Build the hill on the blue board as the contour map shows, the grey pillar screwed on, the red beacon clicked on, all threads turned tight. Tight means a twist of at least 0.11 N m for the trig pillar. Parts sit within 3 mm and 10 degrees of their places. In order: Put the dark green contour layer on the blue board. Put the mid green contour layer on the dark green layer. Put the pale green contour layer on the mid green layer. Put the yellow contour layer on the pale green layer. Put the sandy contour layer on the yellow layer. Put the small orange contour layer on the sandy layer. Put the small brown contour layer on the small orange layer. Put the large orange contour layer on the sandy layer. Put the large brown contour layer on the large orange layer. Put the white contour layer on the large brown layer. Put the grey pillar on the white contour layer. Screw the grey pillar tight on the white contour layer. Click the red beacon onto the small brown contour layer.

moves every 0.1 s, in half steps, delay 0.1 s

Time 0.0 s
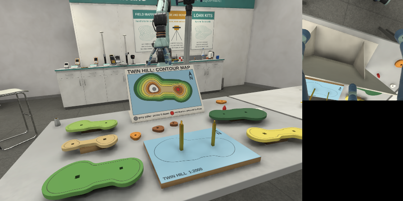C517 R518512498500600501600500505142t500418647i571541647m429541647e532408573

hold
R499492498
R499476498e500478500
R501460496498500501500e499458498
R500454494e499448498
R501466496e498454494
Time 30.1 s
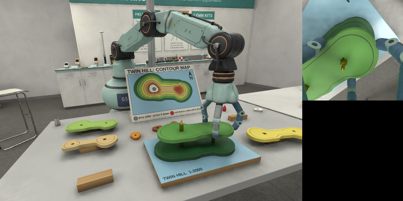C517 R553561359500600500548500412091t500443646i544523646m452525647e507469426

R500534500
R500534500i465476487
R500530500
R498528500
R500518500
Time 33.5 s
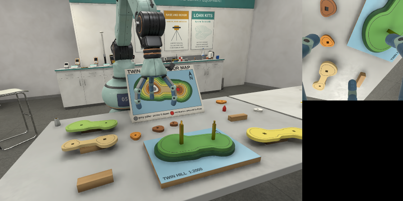C517 R495540379501600499507499400118t500433646i558533646m442533646e473419443

R380504541502540502500
R380506541500542502500
R382510541500542502500
R382512541502540502500
R384516541502540502500
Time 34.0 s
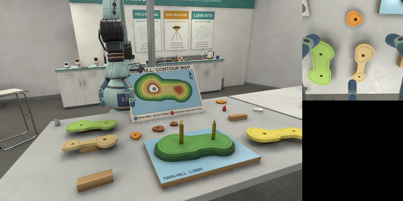C517 R459542392500600500465500406118t500433646i558533646m442533646e458413448

R382520541500538502500
R383526539500536502500
R385534539500536502500
R387542539500532502500
R395550536500528502500
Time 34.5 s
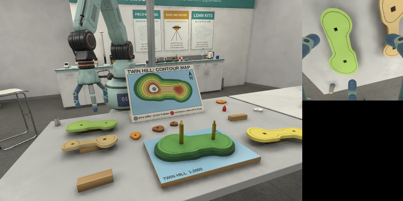C517 R431549402500600500438500422118t500433646i558533646m442533646e443414448

R407560532500524502500
R433560523500518502500
R464550511500510502500
R486534505500504502500
R496516500
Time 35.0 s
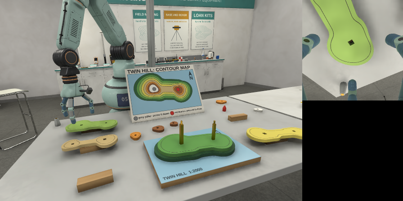C517 R413563408500600500425500433118t500433646i558533646m442533646e431422441

hold
hold
R500510504
R500524508
R498530506
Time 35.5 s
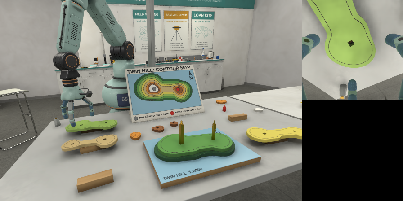C517 R412565409500600500425499434118t500433646i558533646m442533646e430424440

R498530504
R500528502
R500524502
R500512500
R500504500
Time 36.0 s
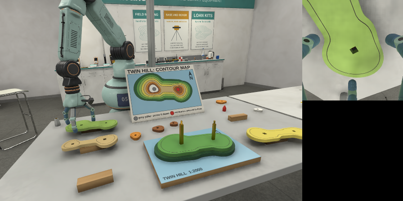C517 R412573410500600500425499434118t500433646i558533646m442533646e428428436

hold
hold
Rt500505500i494497500m507497500
Rt500511500i489494500m512494500
Rt500511500i489494500m512494500
Rt500508500i489494500m510494500
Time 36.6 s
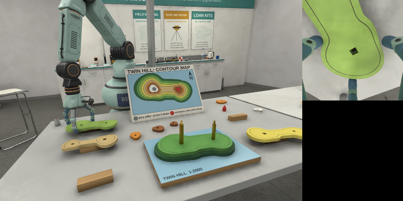C517 R412573410500600500425499433100t500441646i550529646m451528646e428429436

Rt500495500i498499500m502499500
Rt500509501i481489499m519489499
Rt500526498i463479492m537479491
Rt500538494i452473483m548473482
R502498500m547475482
R506480498
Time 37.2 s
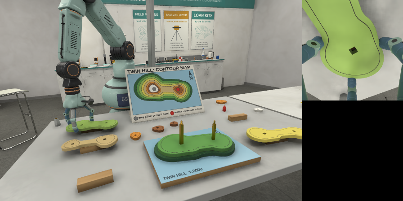C517 R412573410500600500425499433095t500441647i548527647m454525646e429428436

R514460495
R541446486
R571442477
R597448466502500498500
R613458461502498498500
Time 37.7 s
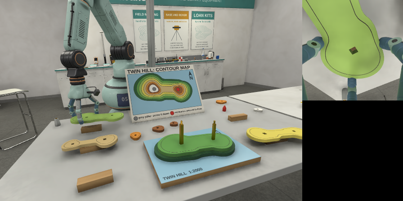C517 R427560405499600500425499433095t500442647i548527647m454525646e441419442

R618468459500498498500
R620474459
R622476457500498498500
R622474457
R622474457500498496500
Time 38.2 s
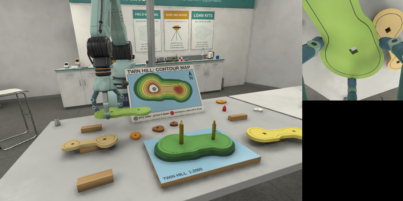C517 R459552393499600500426499432095t500442647i548527647m454525646e459417442

R624474457500496496500
R624476457
R624474459
R620476459500498498500i452473482m547476482
R618476459
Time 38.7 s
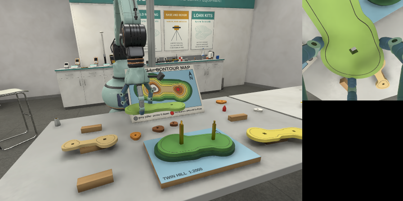C517 R493545382499600500428499431095t500442647i548527647m454525646e475421441

R615476461
R605478464500498496500
R577484473
R551488482
R524494491
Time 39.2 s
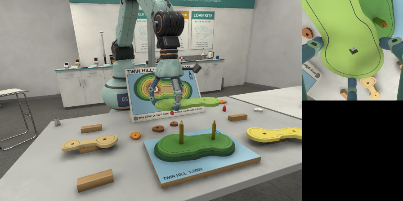C517 R517540374500600500429500430095t500442647i548527647m454526646e486428438

R506498498
hold
hold
R499502486
R499506472
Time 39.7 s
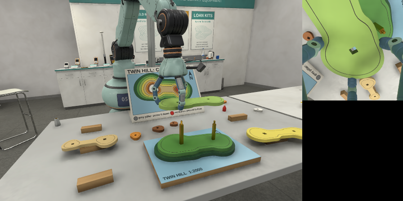C517 R518540372500600500429500430095t500442647i548527647m454526646e486429437

R499508466
R499508466
R499508466m547477482
R501508466498502500500
R501510468
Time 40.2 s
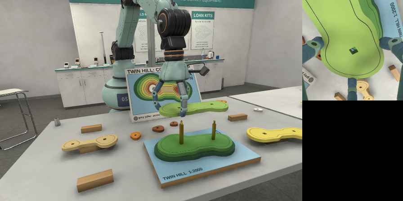C517 R518543363500600500428500430095t500442647i548527647m454526646e487436432

R499512470
R499514476
R499516486
R500518494
R500520498
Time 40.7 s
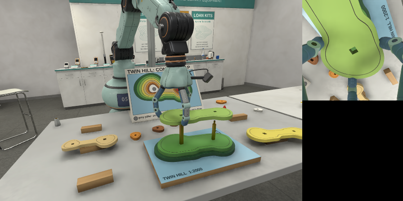C517 R517547358500600500428500431095t500442647i549527646m454526646e487442428

R500522500
R500522500
R500522500
R500522500
R500526500
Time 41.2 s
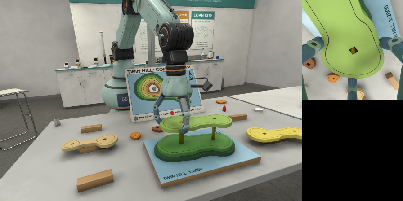C517 R517553358500600500428500430095t500442647i549527647m454526646e488445426

R500530500
R500534500
R500536500
R500536500
R500536500
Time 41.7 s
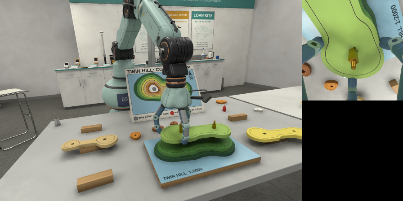C517 R517563358500600500428500431095t500442647i549527646m454526646e489450424

R500530498
R500524500i451474482m547477482
R500514500
hold
hold
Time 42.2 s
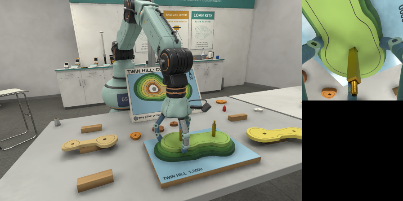C517 R517568358500600500428499430095t500442647i548527647m454526646e490454422

R500502500t500519499i473486496m526488495
Rt500499500i500500501m500500501
Rt500498500i502501500m498501500
Rt500496500i503502500m497502500
Rt500494500i506504500m492505500
Rm491506500
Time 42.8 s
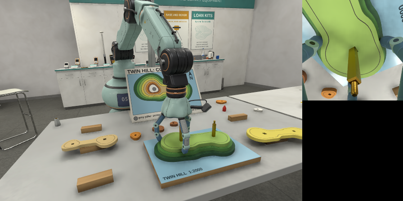C517 R517568358500600500428499430104t500437647i553529647m451528646e490454422

Rt500499500i503502500m491506500
Rm497502500
Rt500502500m501500500
hold
R502486500i499500500
R502464500
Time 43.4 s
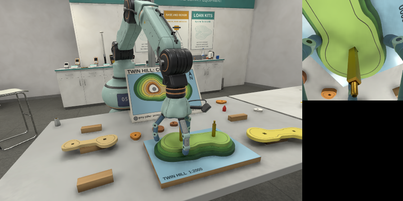C517 R517568358500600500428500431112t500436647i556531647m444532647e490453423

R506444500500484500500
R514432499502452500500
R526432499500428500500
R536442501500418502500
R546456500500414502500
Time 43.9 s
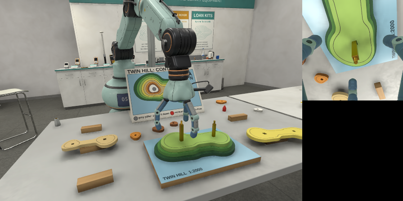C517 R522552358500600499460500408112t500436647i555531647m444532647e490446427

R552470500500410500500
R554484500500412500500
R558494500500412500500
R560506500500412500500
R562514500500412500500
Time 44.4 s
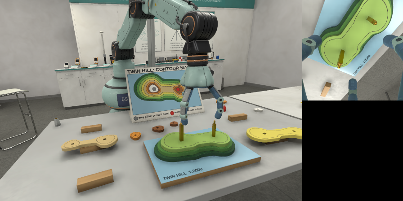C517 R536546357500600500542500409112t500436647i555531647m444532647e498451427

R558524498500416500500
R550538498498422500500
R536548499498438500500
R520546499500462500500
R506532500500484500500
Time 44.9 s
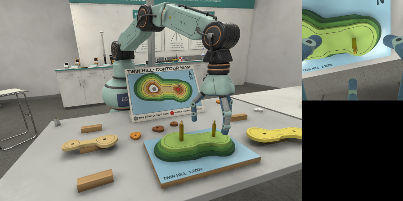C517 R549556357500600500591500458112t500436647i555531647m445532647e505465426

R502514500
hold
hold
R500500500
R500500500500498500500 B500502500
B500505500
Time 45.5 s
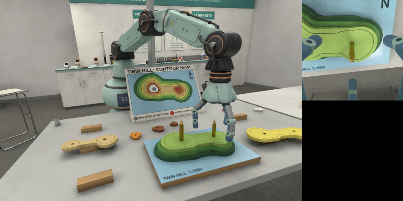C517 R550559357500600500592500461112t500436647i555531647m445532647e505466426

R500500500500500500500 B500510500
B500516500
B500522500
B500526500
B500530500
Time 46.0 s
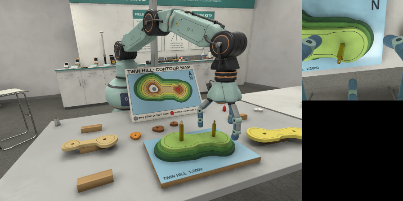C517 R558559359500600500592500462112t500436647i555531647m445532647e514466428

B501532500
B501534500
B500536500
B500536500
R502500502 B500534500
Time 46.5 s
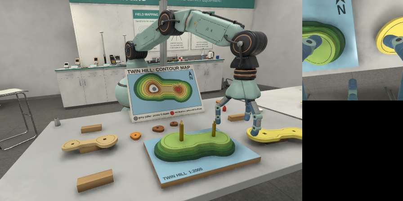C517 R576559364500600500592500462112t500436647i555531647m445532647e532466433

B500533501
B500531501
B501527500
B501523500
B500519500
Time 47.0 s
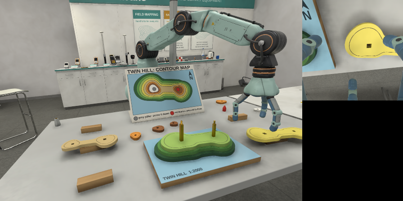C517 R592559369500600500592500462112t500436647i555531647m445532647e548466437

B500514500
B500508500
hold
hold
hold
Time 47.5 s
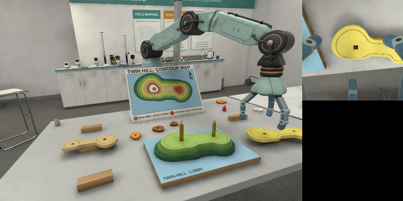C517 R597559370500600500592500462112t500436647i555531647m445532647e552466439

hold
hold
R502514500
R502528500
R502534502
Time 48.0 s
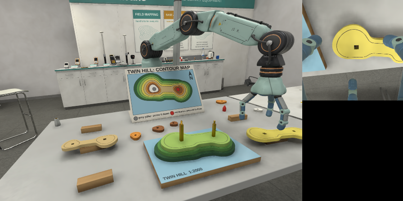C517 R597561370500600500592500462112t500436647i555531647m445532647e552468438

R502534502500502500500
R500534502
R500534500
R500532500
R502528500
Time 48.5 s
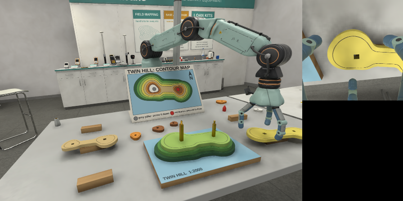C517 R597570371500600500592500461112t500436647i555531647m445532647e553474437

R500516500
R500506500
hold
hold
Rt500505500i496498500m505497500
Rt500511500i491495500m511494500
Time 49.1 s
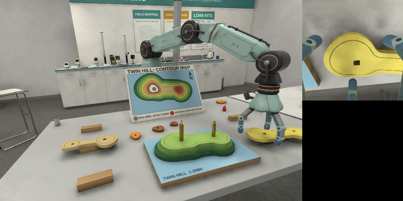C517 R598573371500600500592500461111t500436647i555531647m445532647e553476437

Ri491495500m511494500
Rt500508500i491495500m510494500
Ri490495500m510494500
Rt500504500i490494500m509494500
Rt500501500i493496499m508495499
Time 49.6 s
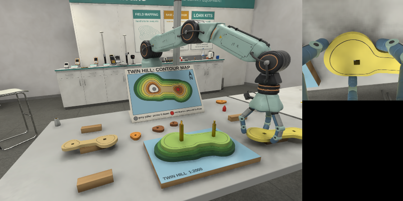C517 R598573371500600500592500461084t500448647i543525647m458525647e553476437

Rt500516498i476486494m525486494
Rt500531493i461478484m540477483
Rt500535491i457477480m544476479
R500496500m543476480
R498478500
R492458500m543475480
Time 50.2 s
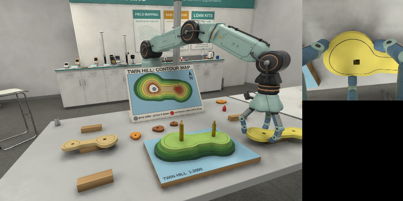C517 R597573371500600500592500461080t500449646i541522646m459523646e553474437

R476434501
R458414502500498500500
R432408503500496500500
R410414503500496500500
R396430504500496500500
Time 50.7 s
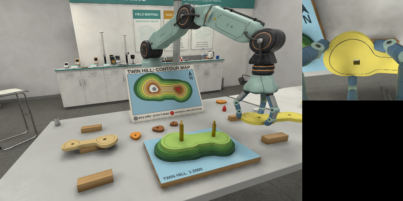C517 R586552371500600499593500463080t500450646i541522646m459523646e544450440

R388452504502494500500
R380474505
R374492505502496502500
R380500505500496502500
R392500504500496502500
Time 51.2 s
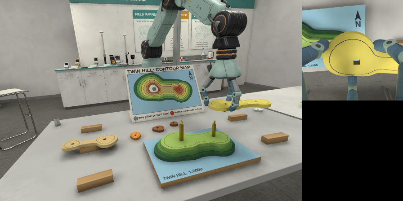C517 R554544372500600500594500467080t500450646i541522646m459523646e527435443

R418498503
R446500502
R474498501m542474480
R492500500
R500500500
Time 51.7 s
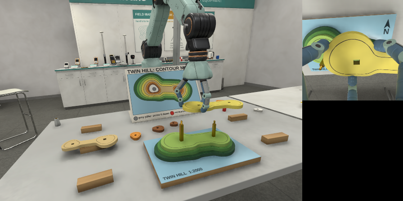C517 R538543373500600500595500468080t500449646i541522646m459523646e521432443

hold
R498498498
R490498490
R481500483
R475500479
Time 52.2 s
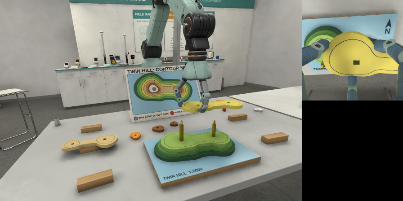C517 R536543372499600500595501468080t500449646i541522646m459523646e520433442

R473500477500500498500
R473500479
R475500479
R473498479500498500500
R473498477
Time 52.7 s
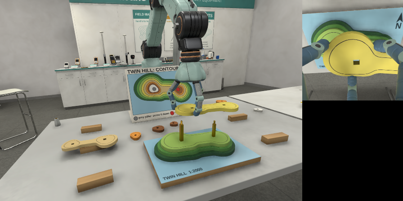C517 R529544366500600500595500469080t500449646i541522646m459523646e516436439

R473502479
R473504479
R475502477
R477506479
R481508485
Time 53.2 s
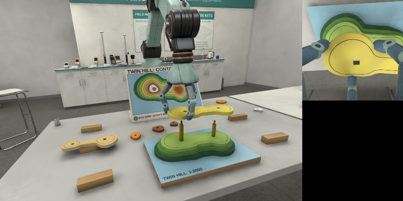C517 R522544360500600500595500469080t500449646i540522646m459523646e513441435

R488510490
R494516496i459476482
R500518498
R500520500
R500520500
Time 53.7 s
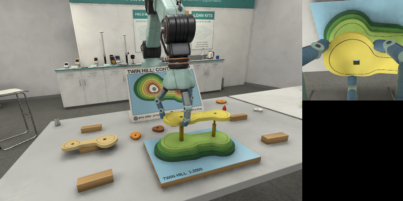C517 R520548358500600500595500469080t500449646i541522646m459523646e512444433

R500520500
R500520500
R500522500
R500524500
R500528500
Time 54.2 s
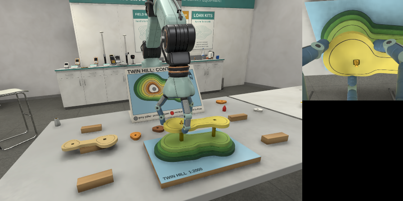C517 R520554358500600500595500469080t500449646i541522646m459523646e512447432

R500530500
R500532500
R500532500
R500528500
R500520500
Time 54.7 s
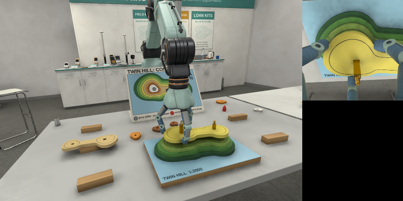C517 R520563358500600500595500469080t500449646i541522646m459523646e512452429

hold
R500502500
Ri458477481m542473479
hold
R500500500t500525495i467482488m533479487
Rt500509499i488493498m512492498
Rt500499500i501500500m499501500
Rt500497500i503502500m498502500
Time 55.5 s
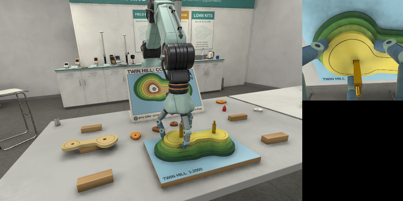C517 R520565358500600500595500469084t500447646i542523646m457523646e512453429

Rt500496500i504502500m496503500
Rt500495500i507505500m494505500
Rt500497500i507505500m495504500
Rt500500501i504503500m497502500
R498498500t500502500i501501500
R484488505i499500500
